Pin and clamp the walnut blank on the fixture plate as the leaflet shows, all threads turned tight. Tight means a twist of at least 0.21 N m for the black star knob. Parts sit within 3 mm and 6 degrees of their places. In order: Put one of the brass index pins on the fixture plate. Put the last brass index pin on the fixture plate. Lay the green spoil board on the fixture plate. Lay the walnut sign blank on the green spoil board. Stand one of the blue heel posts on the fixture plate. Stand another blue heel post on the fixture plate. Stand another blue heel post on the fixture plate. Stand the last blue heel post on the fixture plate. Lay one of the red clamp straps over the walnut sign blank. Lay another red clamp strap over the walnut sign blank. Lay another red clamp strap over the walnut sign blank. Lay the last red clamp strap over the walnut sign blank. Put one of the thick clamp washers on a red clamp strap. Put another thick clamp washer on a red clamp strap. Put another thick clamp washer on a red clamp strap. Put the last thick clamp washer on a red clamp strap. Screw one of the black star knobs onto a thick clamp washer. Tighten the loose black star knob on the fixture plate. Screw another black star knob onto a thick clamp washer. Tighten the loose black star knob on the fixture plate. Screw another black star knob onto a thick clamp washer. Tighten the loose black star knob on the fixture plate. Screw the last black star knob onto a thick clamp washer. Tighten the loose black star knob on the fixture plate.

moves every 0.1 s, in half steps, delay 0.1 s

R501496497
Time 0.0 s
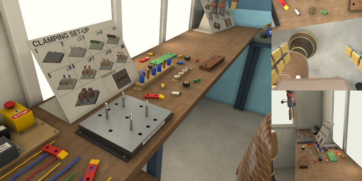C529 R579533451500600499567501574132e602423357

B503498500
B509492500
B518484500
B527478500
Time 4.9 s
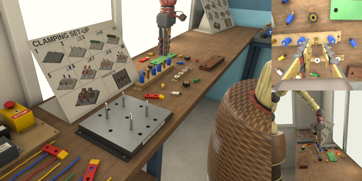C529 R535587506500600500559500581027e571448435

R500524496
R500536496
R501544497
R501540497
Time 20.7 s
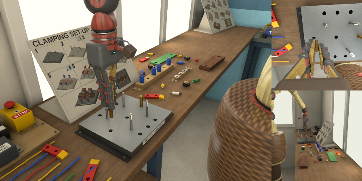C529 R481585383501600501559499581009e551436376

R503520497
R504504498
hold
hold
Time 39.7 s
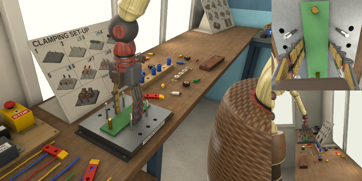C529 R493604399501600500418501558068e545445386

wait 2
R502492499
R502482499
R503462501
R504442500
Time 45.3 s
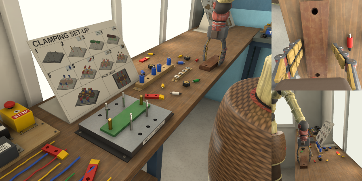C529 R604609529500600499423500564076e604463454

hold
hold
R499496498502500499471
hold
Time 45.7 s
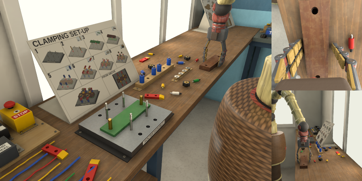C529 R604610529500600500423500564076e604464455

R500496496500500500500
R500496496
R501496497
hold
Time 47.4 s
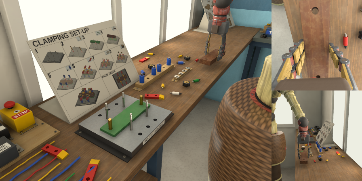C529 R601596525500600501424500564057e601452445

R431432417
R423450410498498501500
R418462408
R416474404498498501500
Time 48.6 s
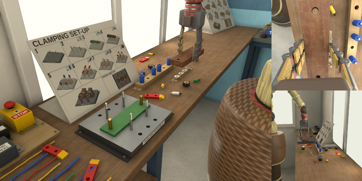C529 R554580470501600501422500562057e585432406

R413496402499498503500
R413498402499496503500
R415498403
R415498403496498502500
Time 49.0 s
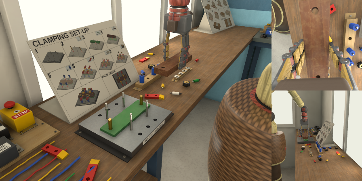C529 R536579449501600502421500561057e580430396

R414496403
R414498403497498503500
R415498403497498503500
R415498403
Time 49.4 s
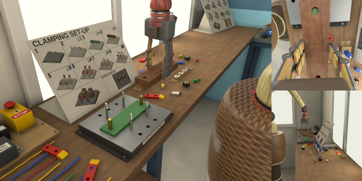C529 R518579428501600501420500560057e575430389

R416500404496498502500
R420512409
R427524417497498503500
R447536438
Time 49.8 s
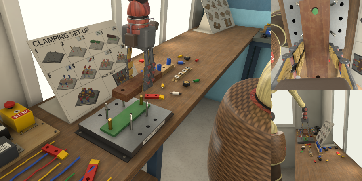C529 R501581408501600501419500559057e565432384

R469538461
R488528484
R497516495
hold
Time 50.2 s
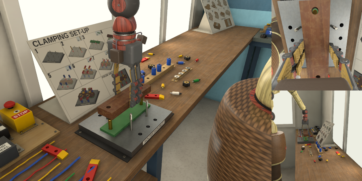C529 R493589398500600500419500558057e556437383

R503498501500500500500
hold
hold
hold
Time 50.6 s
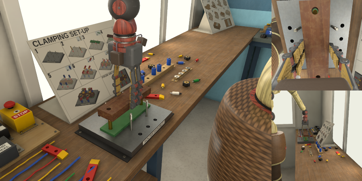C529 R493590398500600500419500558057e556437383

R502496499
R503496501
R504496500
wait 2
R503496501
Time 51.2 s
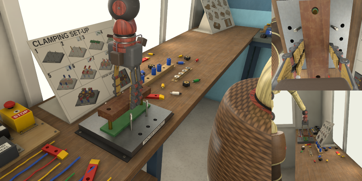C529 R493590398500600500419500558057e556437383

hold
R503498501
R502502499
R502506499
R502508499
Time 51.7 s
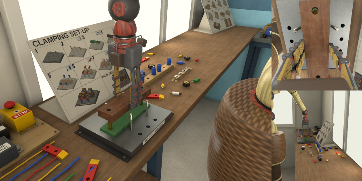C529 R493591398500600500419500558057e555437383

R502506499
R504506500
R504508500
R504508500
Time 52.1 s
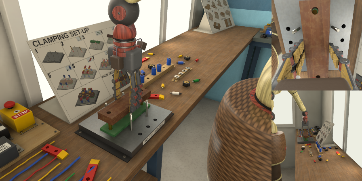C529 R493593398500600500419500558057e553439384

R502508499
R502508499
R504508500
R504506500
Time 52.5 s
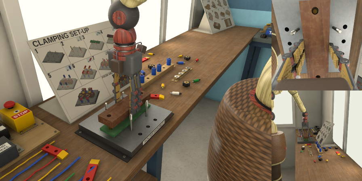C529 R493596398500600500419500558057e552440384

R504506500
R503506501
R502508499
R502508499
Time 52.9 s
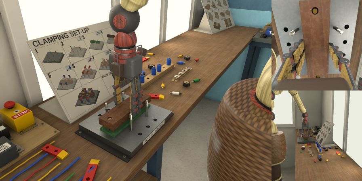C529 R493598398500600500419500558057e550441384

R503508501
R503506501
R504506500
R504506498
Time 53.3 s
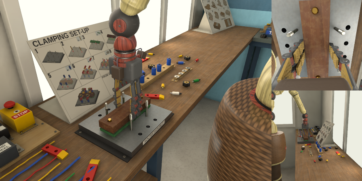C529 R493601398500600500419500558057e549442385

R502504499
R502496499
hold
hold
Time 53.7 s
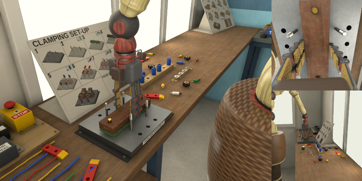C529 R493601398500600500419500559057e548443385

hold
R503496501500500500500
hold
R503496501500500500511
hold
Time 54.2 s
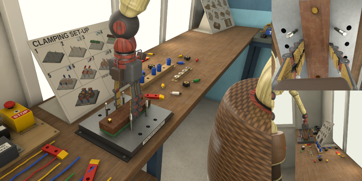C529 R493601398501600500419500558057e548443385

hold
hold
hold
hold
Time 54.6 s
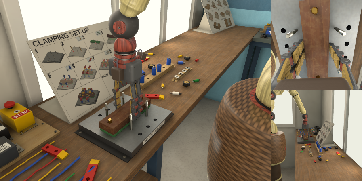C529 R493601398501600500419500558063e548443385

hold
hold
R502492499
R502484499
R503464501
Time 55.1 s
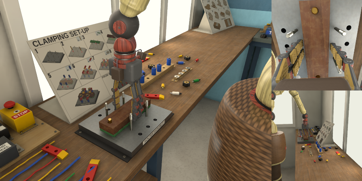C529 R493601398501600500419500558068e548443385

R505444502
R507424510500502500500
R514416525500508500462
R522428556500522500500
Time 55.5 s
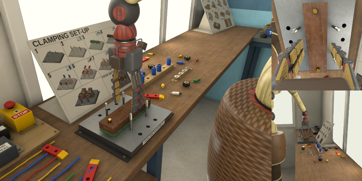C529 R493591399500600500419500559068e555437383

R531452587499538498500
R538474610499552498500
R541488618502560499500
R544496614502564499500
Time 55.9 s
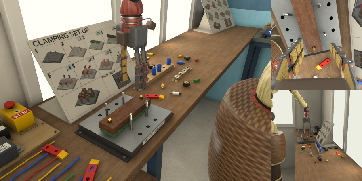C529 R498580415500600499436501577065e564433388

R542496610502564499500
R541498609502566499500
R541498607502566499500
R540498610502566499500
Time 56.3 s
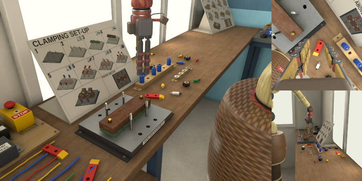C529 R507579442500600498484502599030e566435400

R540498611504566498500
R542502615504566498500
R542506615502564499500
R540516611503556501500
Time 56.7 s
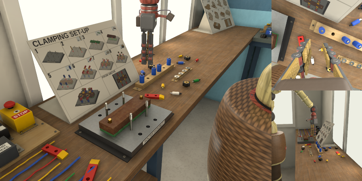C529 R513579462500600499525501597030e567437408

R537526600503546501500
R528536571502530499500
R517540543502516499500
R508530518504508498500
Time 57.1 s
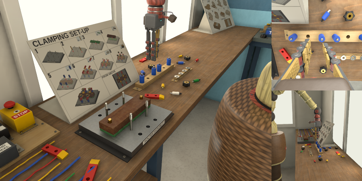C529 R521586484500600498557502582030e566445423

R503516505
hold
hold
hold
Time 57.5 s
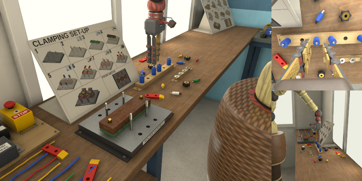C529 R521589486500600500558500581030e565446424

R501498497
hold
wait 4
R501502497
R501508497
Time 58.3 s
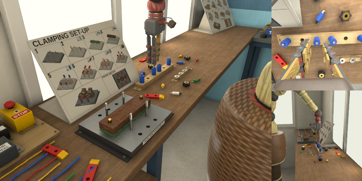C529 R521589485500600500558500581030e565446424

R503524497
R504536498
R504542498
R502538499
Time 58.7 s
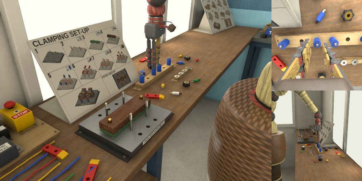C529 R521596485500600500558500581030e563450427

R502524499
R501510497
R501500497
hold
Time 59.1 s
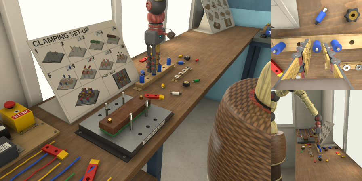C529 R521601485500600500558500581030e561452429

hold
R502498499500500500480
hold
hold
hold
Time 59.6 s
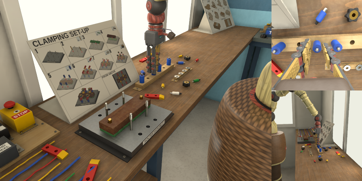C529 R521601485500600500558500581030e561452429

hold
hold
hold
hold
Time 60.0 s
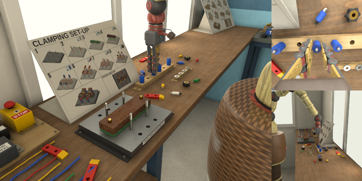C529 R521601485500600500558500581021e561452429

hold
hold
hold
hold
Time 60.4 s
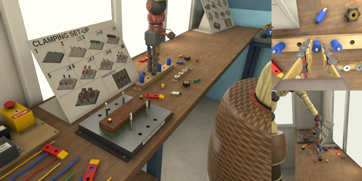C529 R521601485500600500558500581020e561452429

R501492497
R501482497
R499460498
R497440495
R486422474
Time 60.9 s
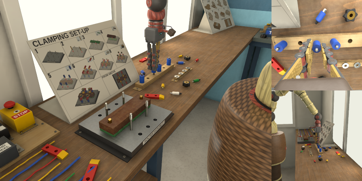C529 R521596485500600500558500581020e563450427

R471416452
R454428424
R441448406
R435468398498500501500
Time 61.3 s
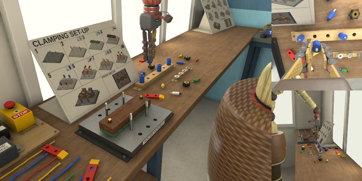C529 R514581473500600501558499581020e565441416

R433480394
R433488394
R433494394
R433496394
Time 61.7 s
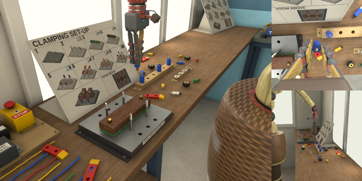C529 R500577451501600501558499581020e562437404

R433498394
R433498394
R435502393
R433510394
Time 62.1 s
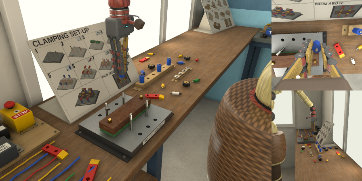C529 R486578428501600501558499581020e557437395

R435520398
R441536406
R450550420
R469556446
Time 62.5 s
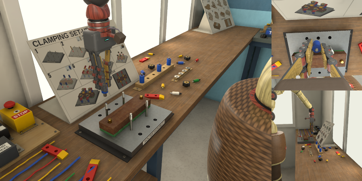C529 R472585405501600501558499581020e545442386

R485552472
R498534490
R501516497
hold
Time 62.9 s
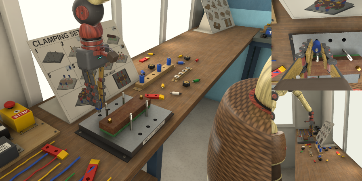C529 R469593402500600500558500581020e539446386

hold
hold
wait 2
R505496502
R506496504
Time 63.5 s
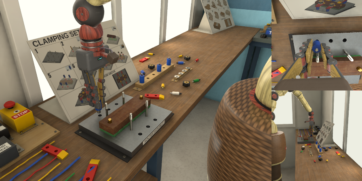C529 R469594402500600500558500581020e539446386

hold
hold
hold
R502500499
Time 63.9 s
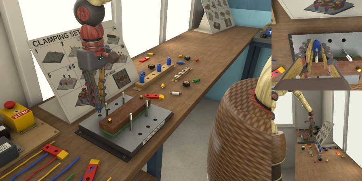C529 R470594402500600500558500581020e539446386

R504504498
R504506498499500498500
R504506498
R502508499
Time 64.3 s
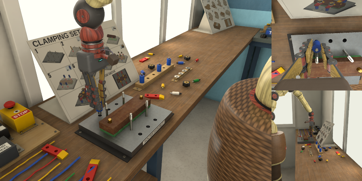C529 R470595402501600500558499581020e538447386

R502508499
R504506500
R504506500
R503508501
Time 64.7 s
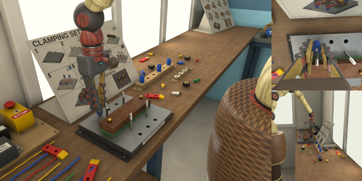C529 R470598402501600500558499581020e537449387

R502508499
R502508499
R503508501
R503506501
